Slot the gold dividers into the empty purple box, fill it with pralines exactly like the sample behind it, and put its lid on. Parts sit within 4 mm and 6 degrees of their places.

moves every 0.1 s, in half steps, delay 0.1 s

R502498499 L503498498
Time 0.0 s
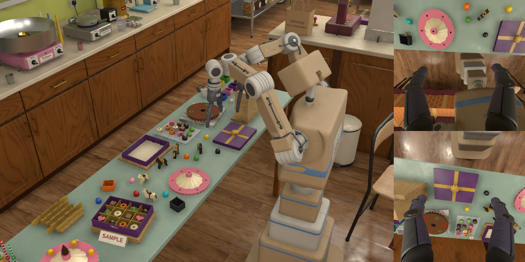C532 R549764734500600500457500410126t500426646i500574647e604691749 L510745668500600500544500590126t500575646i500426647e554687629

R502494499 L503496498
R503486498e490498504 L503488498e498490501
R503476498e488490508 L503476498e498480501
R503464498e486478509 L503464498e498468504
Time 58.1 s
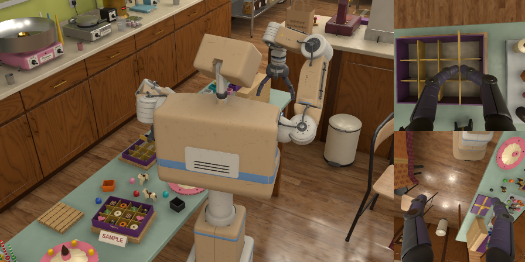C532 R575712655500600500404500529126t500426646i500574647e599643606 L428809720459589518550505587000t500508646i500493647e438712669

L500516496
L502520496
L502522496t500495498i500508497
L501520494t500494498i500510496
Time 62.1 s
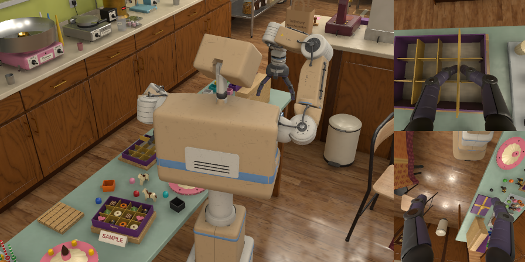C532 R575712655500600500404500529126t500426646i500574647e599643606 L428812719449583523547505588000t500508645i500493646e444717668

hold
L497466495t500494498i500509496
L496432493i500511495
L484404482t500492497i500512494
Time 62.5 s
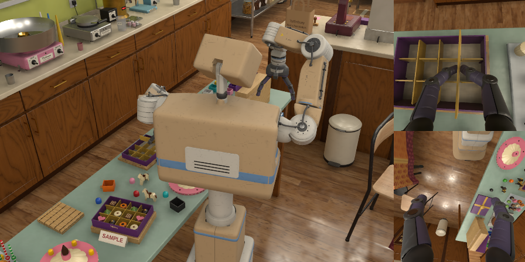C532 R575712655500600500404500529126t500426646i500574647e599643606 L428810719448582523547505588000t500508645i500493646e444716669

L468398461i500514493
L444426434t500491495i500515492e413436489
L422462410t500491496e403454474
L411488398
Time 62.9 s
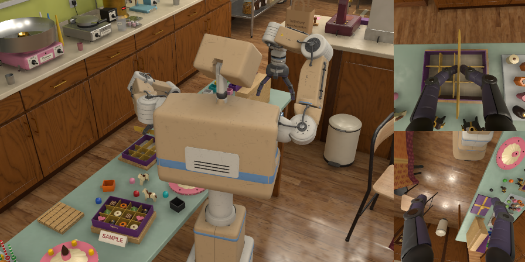C532 R575712655500600500404500529126t500426646i500574647e599643606 L421792713448582524547504588000t500508645i500494646e427701669

L411496393
L415498393
L417496392t500492497i500512494
L419496388t500496498i500508497
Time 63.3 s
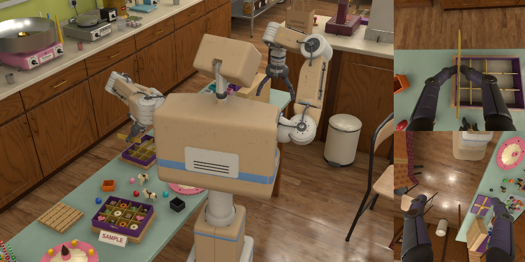C532 R575712655500600500404500529126t500426646i500574647e599643606 L403791692448582524547504588000t500508645i500494646e405698658

L423498386t500497499i500506498
L425498386
L429498384498496501500i500507497
L433498386499478503500t500496498
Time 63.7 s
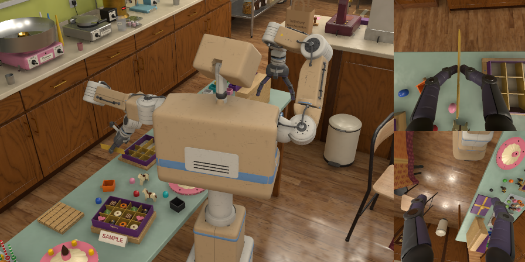C532 R575712655500600500404500529126t500426646i500574647e599643606 L386791669448582524547504588000t500508646i500493647e386699638

L435498387499458503500
L447496401502448503500t500495498
L456496412500446504500e493496481
Re497498502 L458496415500444504500i500508496e497484495
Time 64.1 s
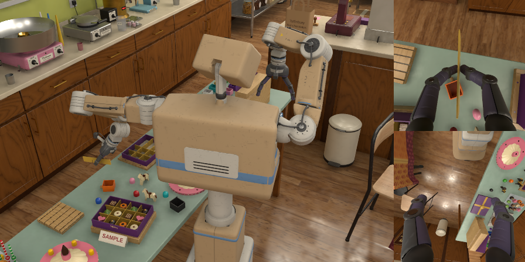C532 R575712655500600500404500529126t500426646i500574647e599643606 L373791647443581511525505597000t500508645i500493647e378700622

L455496403499436506500t500496498e495478492
Re496500500 L447498382499424506500e492474477
L447496380499424506500t500495498e493474467
Re494502502 L453498381498426504500t500496498i500507497e493472467
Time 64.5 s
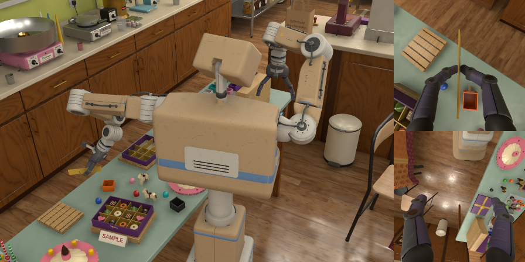C532 R575712655500600500404500529126t500426646i500574647e599642606 L363791627441580485481505598000t500508645i500494646e377696618

L457496383498428504500t500494498i500508496e496468472
L458496385498428504500t500493497i500510495e496474472
L458502382497426502500t500492497i500512495e496486472
L463520393498434501500t500492496i500513493
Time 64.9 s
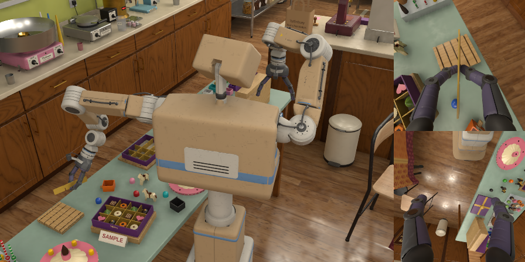C532 R575712655500600500404500529126t500426646i500574647e599643606 L354791602455577456434505575000t500508645i500493646e376690611

L474558422498458501500t500491496i500515493
L484586453498480501500
L494584480t500491496
L500564493
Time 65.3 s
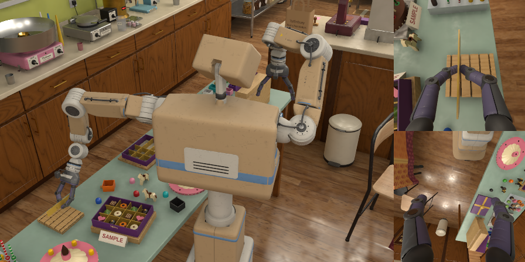C532 R575712655500600500404500529126t500426646i500574647e599643606 L348802585472576442413505549000t500508645i500494646e376696616

L505532497
hold
L502498496t500493497i500512495
Lt500496498i500507497
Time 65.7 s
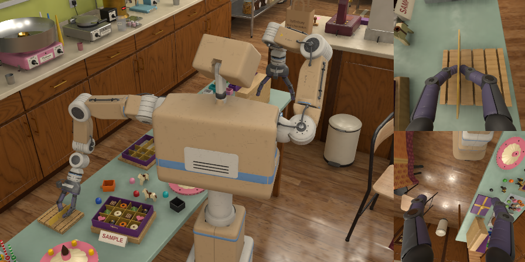C532 R575712655500600500404500529126t500426646i500574647e599643606 L348811584472576442413505549000t500508645i500494646e379704622

L502498503t500497499
L505498523i500507497
L510498541498500501500
L514500552i500506497
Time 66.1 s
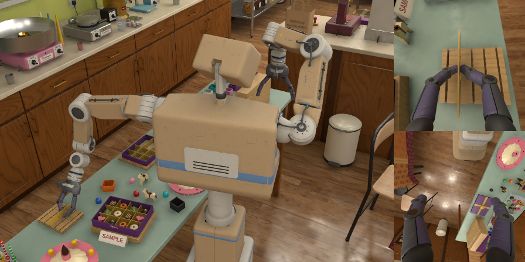C532 R575712655500600500404500529126t500426646i500574647e599643606 L348811586472576442413505549000t500509646i500493646e379704622

L515500557498500504500
L515500561498500504500
L515500557
L514500552497500502500
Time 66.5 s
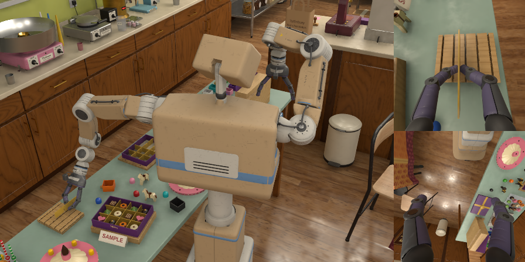C532 R575712655500600500404500529126t500426646i500574647e599643606 L351812598470575441413504548000t500508646i500493646e381707627

L511500543
L508504523
L503508505
L500510496
